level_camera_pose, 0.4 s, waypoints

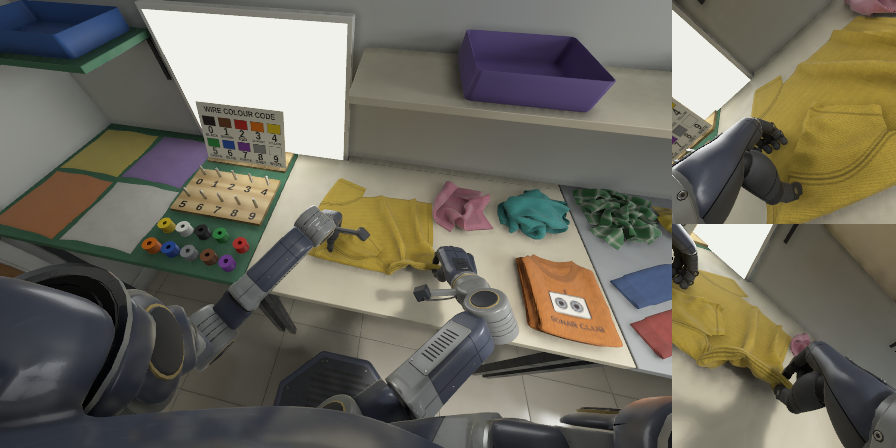R 261 590 273, 3 97 25, 11 -26 96, 0, tips 16 40 123, 17 54 124, 6 45 63, -10 43 56, -22 42 51. L -8 634 392, -1 100 -3, -20 -3 -98, 60, tips 15 -9 125, 21 -84 125, 4 -84 125, -13 -84 122, -27 -87 109. Base. Head 11 55. Camera 1411, 0 82 57, 100 0 0
R565648318503597525511474596000t500500500i500500500m500500500r500500500l500500500 L498658348499600497480497402060t500500500i500500500m500500500r500500500l500500500 B500500500 E500500

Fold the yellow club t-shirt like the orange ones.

R564648318t501509497i502490496l501499501 L493659350499600497477497403061t499499500i499500500m501499500
